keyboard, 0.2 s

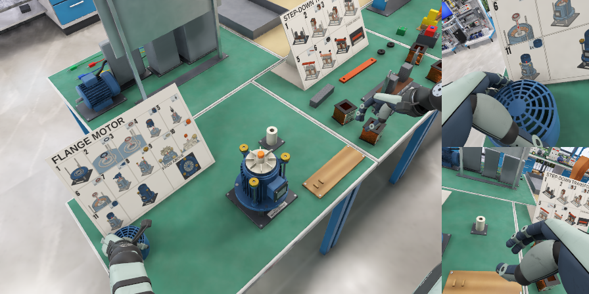R 310 651 592, -49 87 -11, -21 0 98, 25, tips 13 20 104, 20 58 106, 6 58 105, -8 34 55. L -341 848 380, 13 91 40, 95 0 -31, 81, tips 14 14 102, 18 -94 101, 3 -94 104, -11 -92 102. Base. Camera 902, -7 77 64, 100 10 0

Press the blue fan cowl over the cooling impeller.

L> d15 r24 w6 e1 index 1 0 -1
